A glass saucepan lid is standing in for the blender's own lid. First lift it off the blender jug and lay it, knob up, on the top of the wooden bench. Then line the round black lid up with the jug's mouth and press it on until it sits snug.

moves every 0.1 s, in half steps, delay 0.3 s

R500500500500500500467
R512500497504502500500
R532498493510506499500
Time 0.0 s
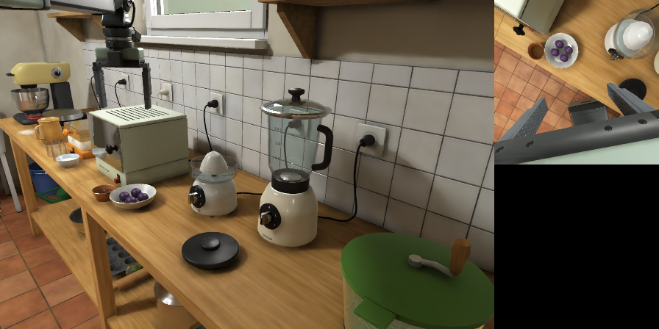C521 R420550481500600500600500497110e419483455

R557498485518510499500
R581494481526514498500
R597490478530516498500
R603484478532516495500
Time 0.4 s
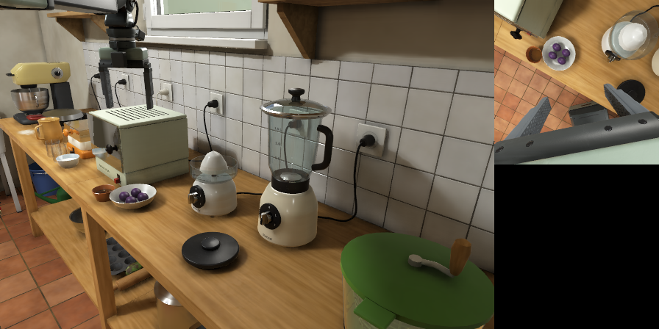C521 R425550480500600505600500494083e421483453

R603482478530516494500
R603480478528516494500
R603478478527518492500
R602476476525518492500
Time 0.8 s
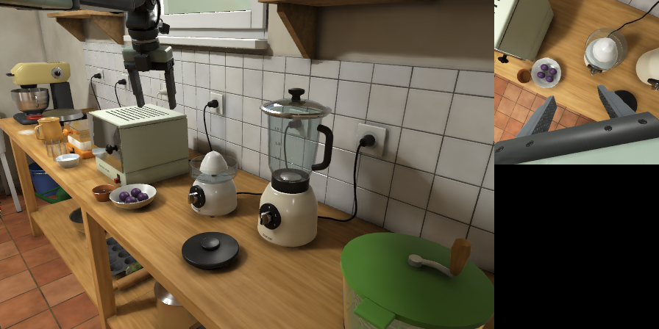C521 R446547475504596527598500482077e436483435

R602474474523516492500
R602472476521516492500
R602472474519516490500
R602472474519514490500
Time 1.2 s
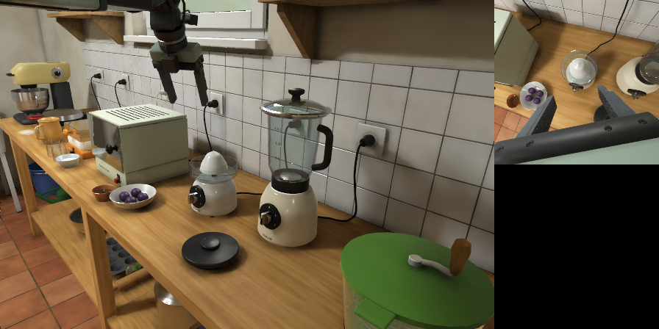C521 R465543471512590542596500471077e450483419

R602472474517514491500
R602474474517516491500
R602474474515516491500
R602476472513516493500
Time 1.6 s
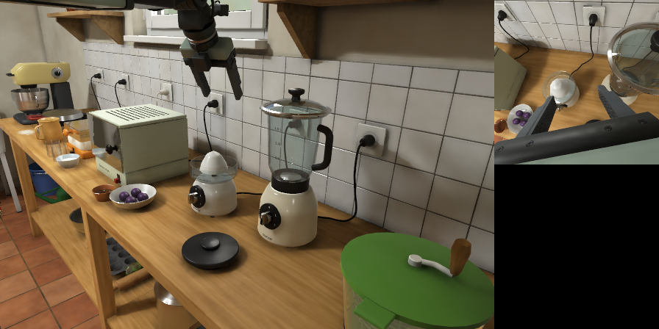C521 R490537464523581554592500460077e463483406

R600476472513514493500
R594476474511514491500
R576482478509512491500
R553486486506508496500
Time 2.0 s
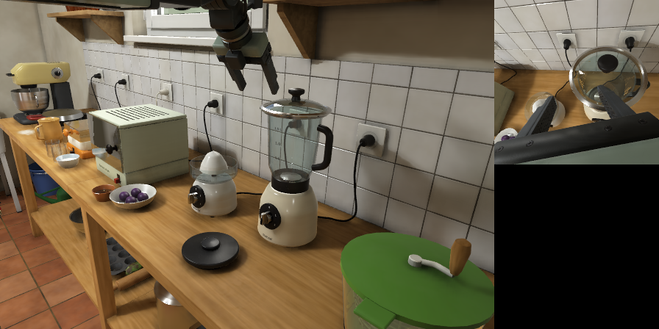C521 R512532458534573559587501450077e475483398

R529492492504504498500
R512496497
hold
hold
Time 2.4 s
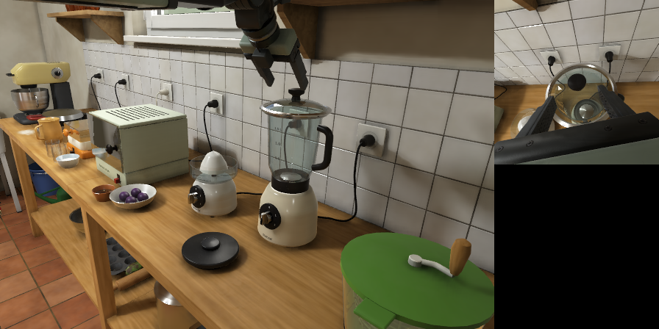C521 R527528454541568561583501444077e485483393

hold
R500500502
R507508513494500502500
R514518525488500505500
R521528538485500509500
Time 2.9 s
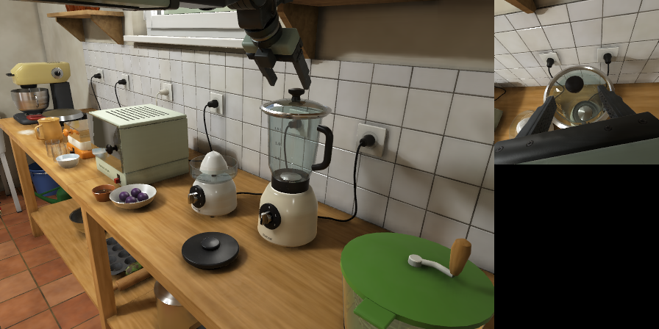C521 R528528454541567561583500444077e485483393

R521532540483500511500
R519526533485500511500
R514518519491502507500
R507508507494500504500
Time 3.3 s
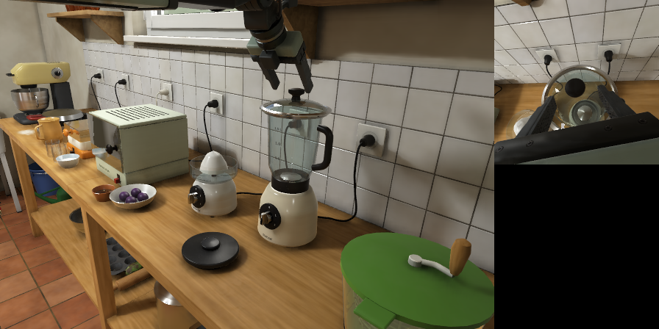C521 R530532459539573556583499444077e490483401

R500502502498500502500
hold
R500500500500500498460
R500500500500500498460
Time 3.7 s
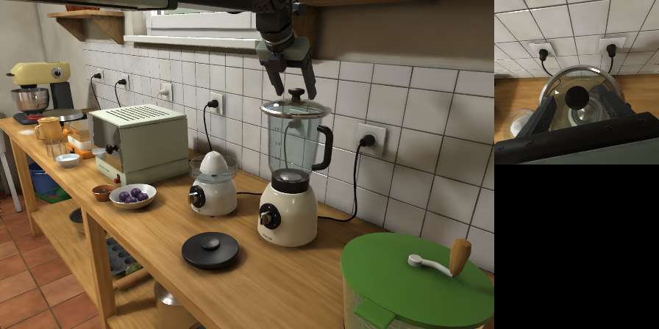C521 R533536464535579550583500444077e496483410

R500500500500500500460
hold
hold
R500500500500500500460
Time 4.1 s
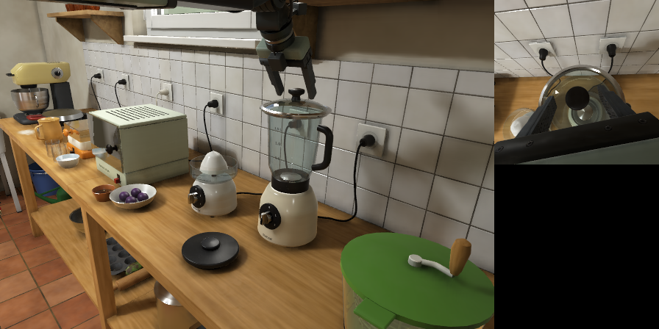C521 R533536464535579550582499443077e496482410

R500500500500500500490
R500500500500500500490
R500500500500500500490
hold
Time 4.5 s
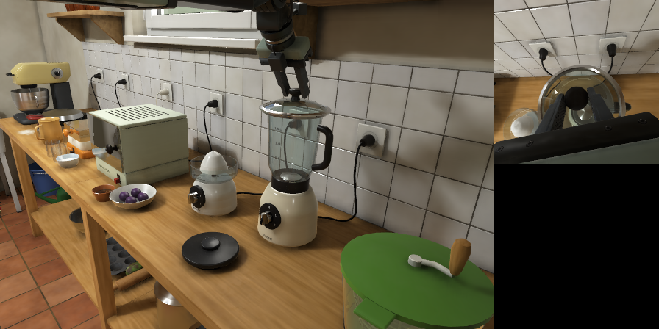C521 R533536464535579550582500443041e496482410

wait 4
R500490500508500495500
R500478500513500493500
R499466492517498489500
R499460482521494486500
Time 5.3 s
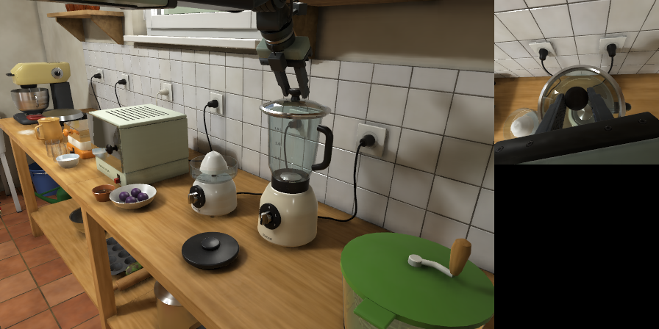C521 R533536464535579550582500443040e496482410

R490470451515482491500
R483484419508474495500
R482492401502470500500
R482502397498468500500
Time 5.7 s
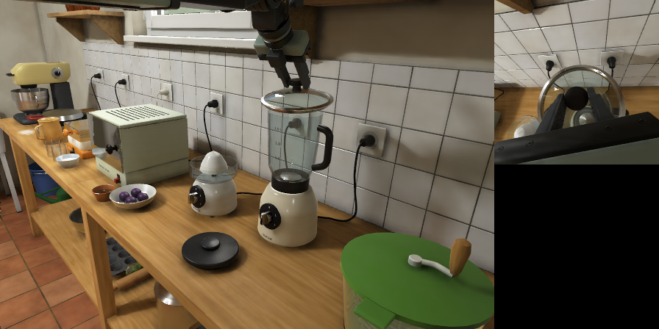C521 R533530462539570560584500445040e492483402

R480508397496468500500
R480510399494468502500
R480516397490468503500
R480520397486468503500
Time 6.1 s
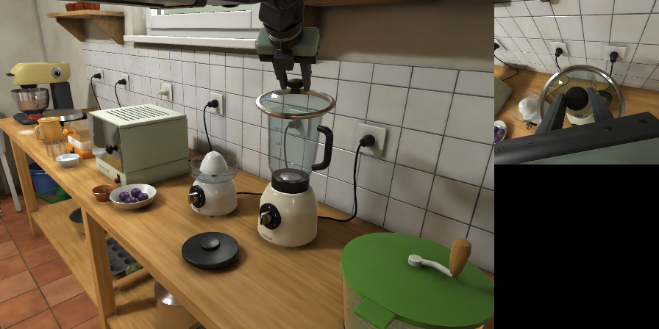C521 R529528440524568569594500467040e495483379

R480524405484470501500
R483524413484472501500
R489520435486480501500
R493514458490488501500
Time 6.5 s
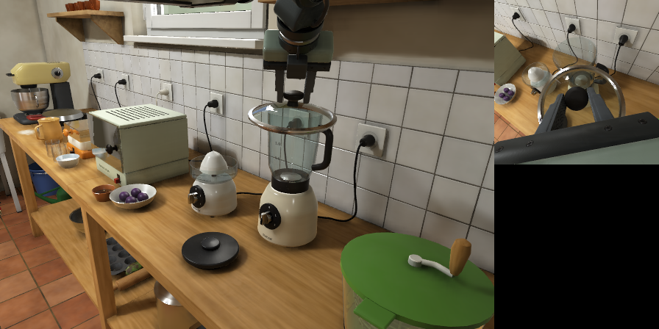C521 R525532419507573568600500490040e500483360

R494508478494492500500
hold
hold
hold
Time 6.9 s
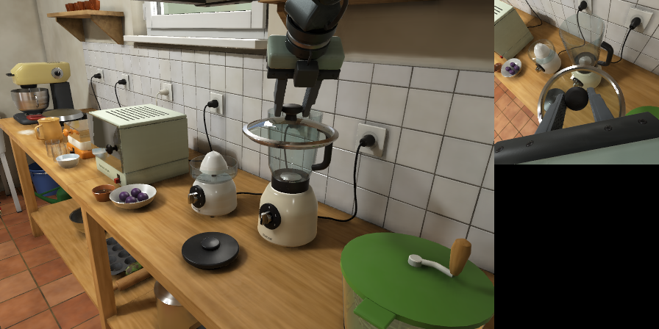C521 R523535407499578562600500502040e503483351

hold
R500502500
R500508500e500512498
R500518500e500520498
R500524498e500526498
R500532498e500534498
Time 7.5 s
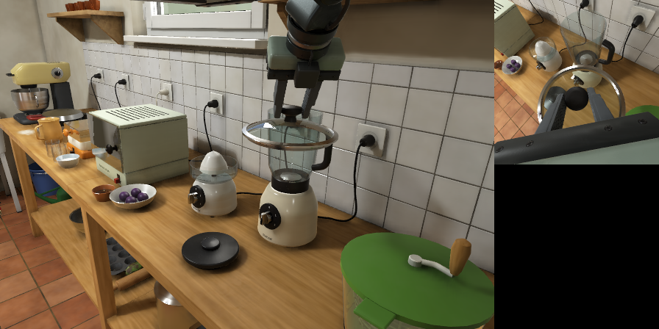C521 R522536406497579561600500504040e503483351

R500538500e500540498
R500544500e500542502
R500550500e498544504
R500556498e498544506
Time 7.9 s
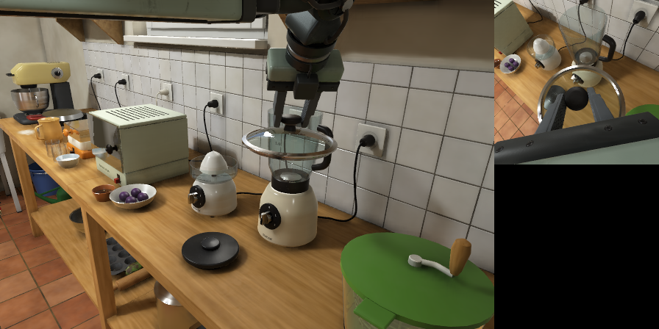C521 R522540406497579561600500504040e503488351

R500552498e500544504
R498550500e498544502
R500550500e498544502
R500550500e500544500
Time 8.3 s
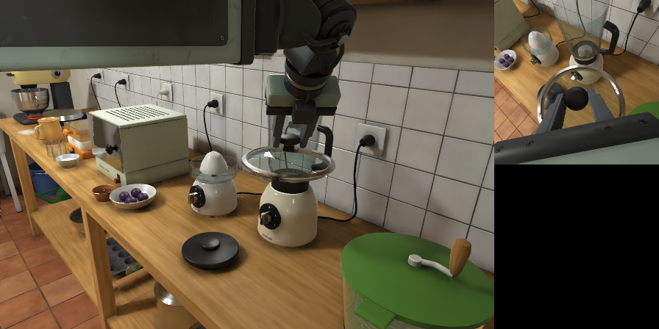C521 R523551406498580560600500504040e503498352

R500548500e500544500
R500552498e498544502
R500552498e500544502
R500550500e498544502
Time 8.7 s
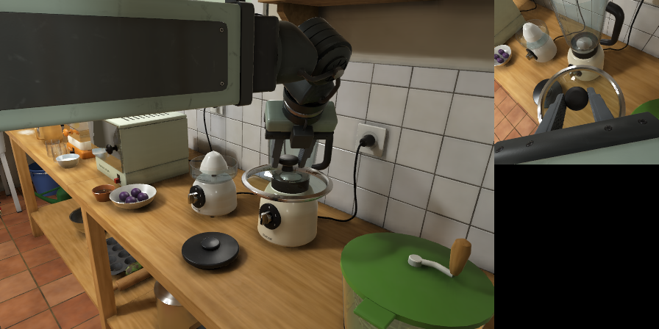C521 R522561406498580560600500504040e503508352

R500548500e498544498
R500548498e498544498
R500550498e498544500
R500550500e498544502
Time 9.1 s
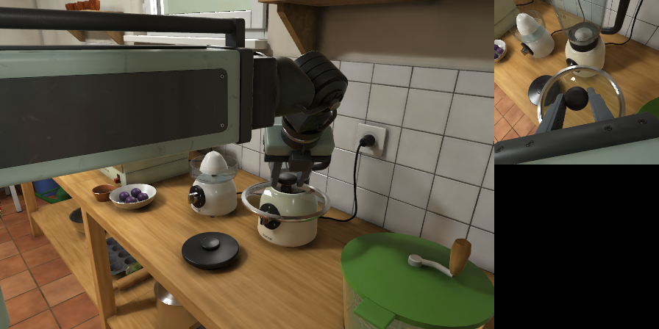C521 R523571406498580560600500504040e503518352

R498550500e498544502
R500550500e498544500
R500550498e500544500
R500550498e500544500
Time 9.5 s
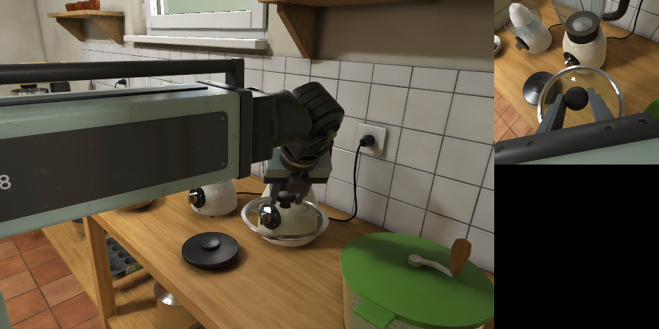C521 R523581406498580560600500504040e503528352

R500550500e498544500
R500550500e500544500
R500550500e498544502
R500548498e498544500
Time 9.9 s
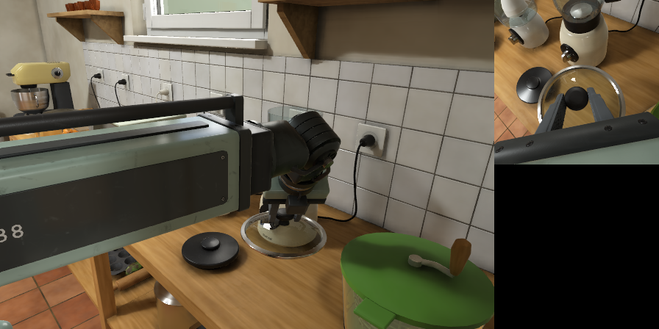C521 R522591406497580560600500504040e503538352

R500550498e500544500
R500550500e500544500
R500550500e500544502
R500550500e498544500
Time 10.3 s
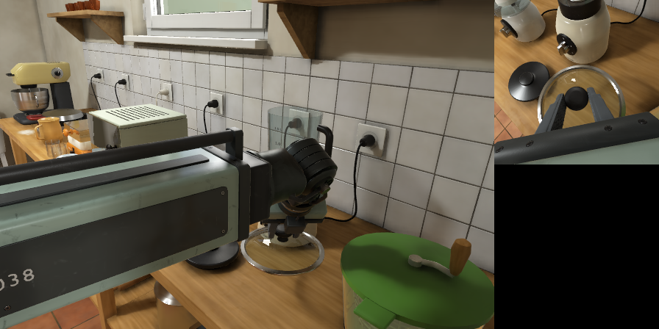C521 R522601406498580560600500504040e503548352

R500548498e498544500
R500550500e498544500
R500546500e500544498
R500540500e500544494
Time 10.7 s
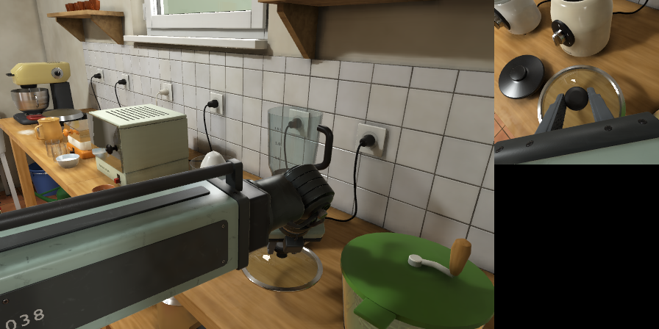C521 R522611406497580560600500504040e503558352

R500532498e497540492
R500524498e498528496
R500516498e498516498
Re498510500
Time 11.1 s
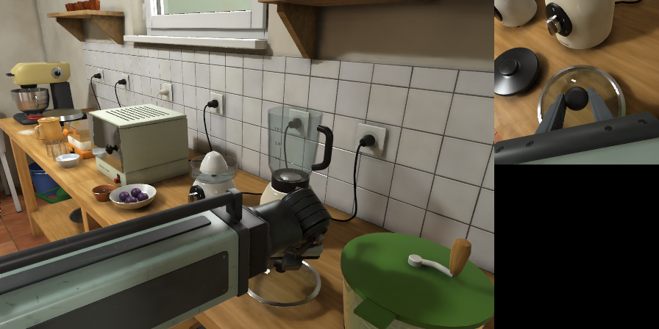C521 R522621406497579561600500504040e503568351

R500502500
hold
hold
R500502500500500502539
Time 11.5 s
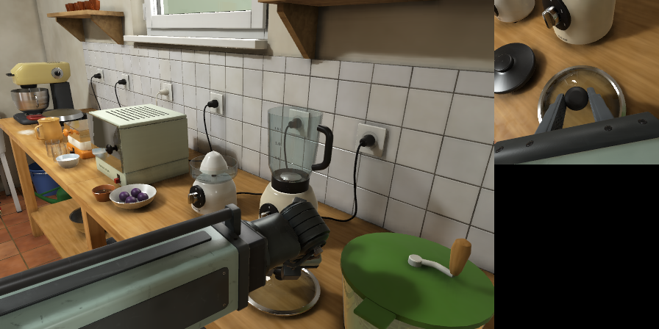C521 R522625406498579562600500504040e503572351

hold
hold
hold
hold
hold
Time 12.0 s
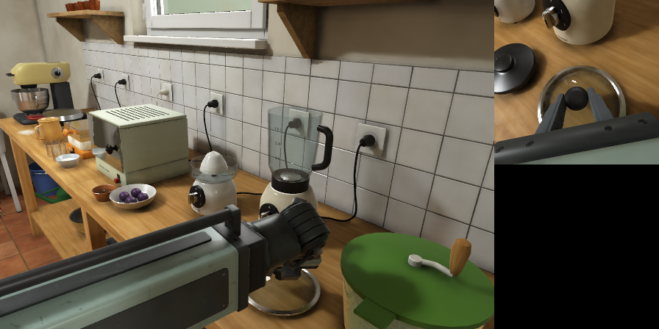C521 R522625406498578562600500504040e503572351

hold
hold
R500490500506500500500
R500478502514500499500
R504466506522500500500
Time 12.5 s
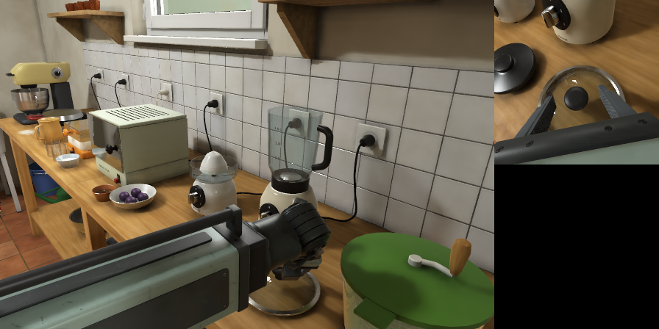C521 R522625406497579562600500504079e504572351

R503458512524500500500
R484462529522494502500
R462468547518488503500
R438482557512484501500
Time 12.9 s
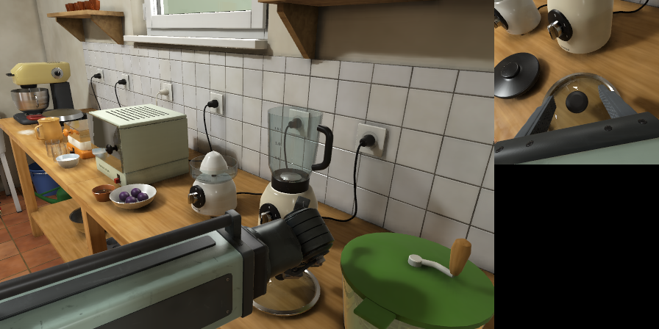C521 R523620407497571570600500504079e503572347

R423492560506482500500
R416498559500482500500
R414502555498482500500
R412506551496482500500
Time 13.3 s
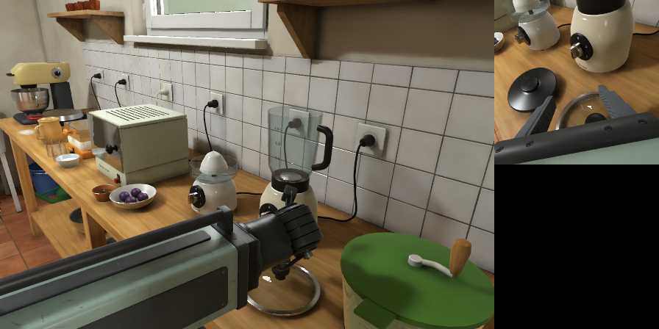C521 R513615417490563577599500513079e501572350

R411512545494482498500
R417518541492482497500
R427520536490484497500
R448516530492488499500
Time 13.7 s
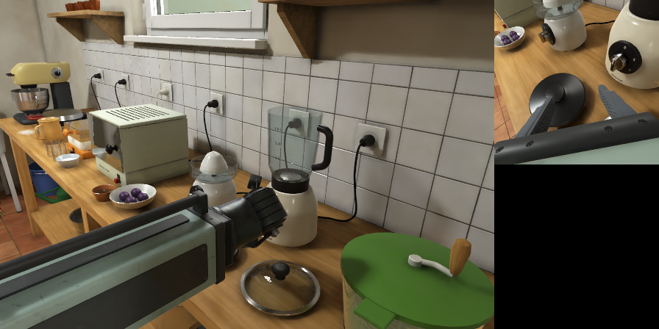C521 R494616429481565573597500526079e491572361

R468512521494492498500
R485506509
R494502502
hold
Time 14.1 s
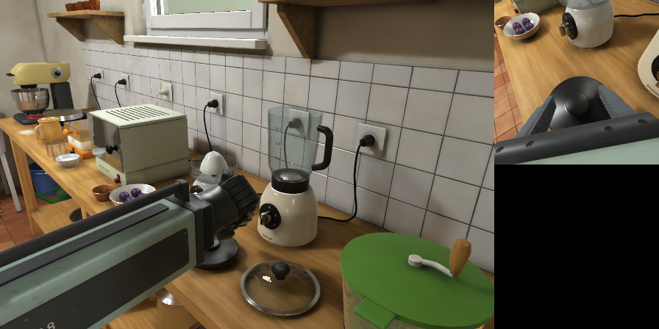C521 R481619436475571566593499536079e482572372

hold
R500506500e502506500
R500518500e502518500
R500530500e502530502
R500534500e502532502
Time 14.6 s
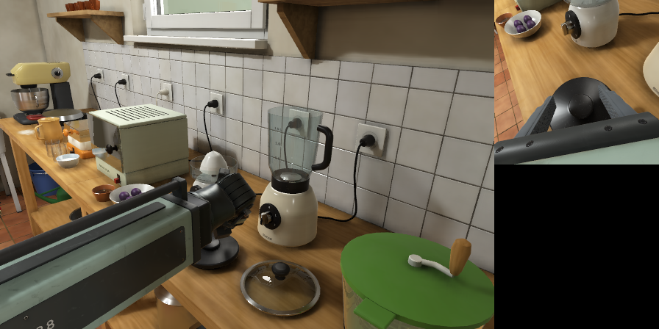C521 R479620437475571565593500537079e481572374

R502524500e502524502
R502510500
hold
hold
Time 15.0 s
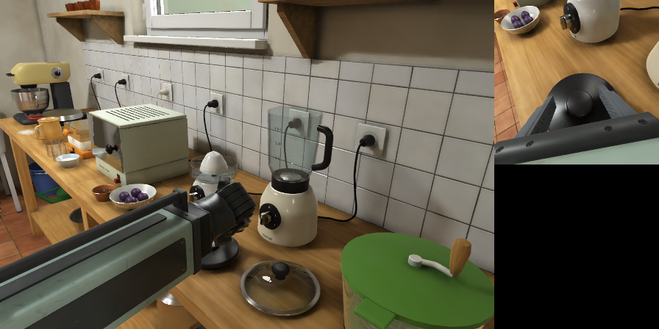C521 R479625437475571565593500537079e481577374

hold
R500500500500498500493
R500500498500498502460
R502500498500498502460
R500500498500500500460
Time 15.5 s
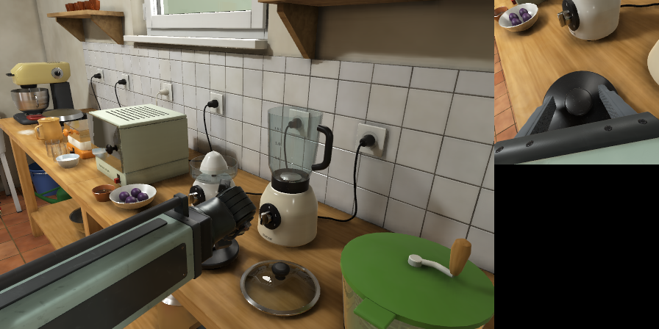C521 R480626437475571565593500537079e481578374

R500500500500500500460
R500500500500500500490
R500500500500500500490
R500500500500500500490
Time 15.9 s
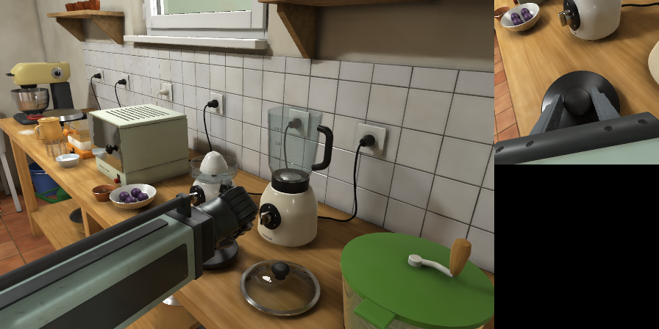C521 R480626437473571565593500538051e482578374

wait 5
R500494500
R500486500e500486500
R500478500e500478500
R500472500e500472500
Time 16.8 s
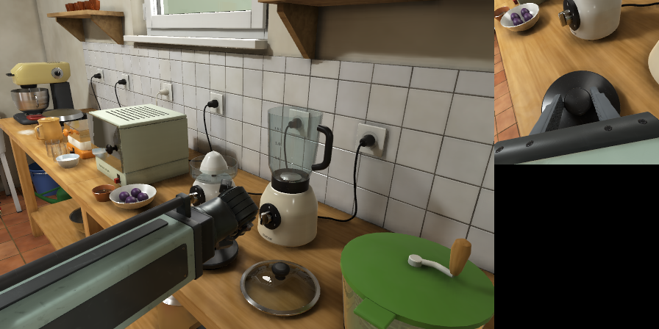C521 R480626437473571565593500538051e482578374

R500466500e500466500
R500458500e500462498
R500452500e500456498
R500446500e500456496
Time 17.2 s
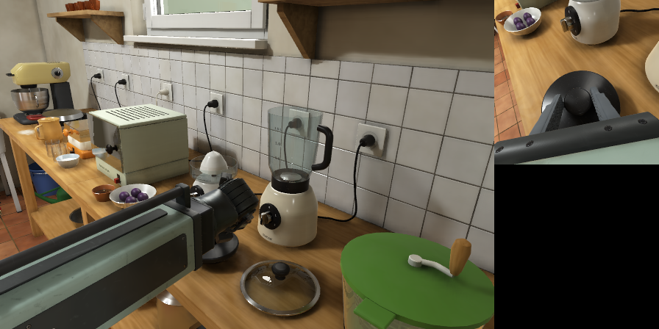C521 R480621437473571565593500538051e482574374

R500442500e501456492
R500444500e502456494
R500448500e500456496
R500450500e500456498
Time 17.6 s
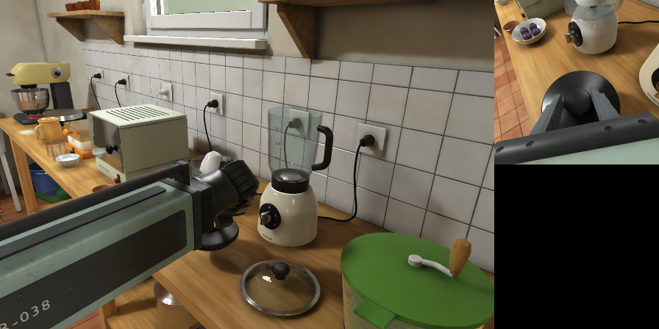C521 R480611437473570566593500538051e482565374

R500448500e500456498
R500448500e500456498
R500450500e500456498
R500450500e500456498
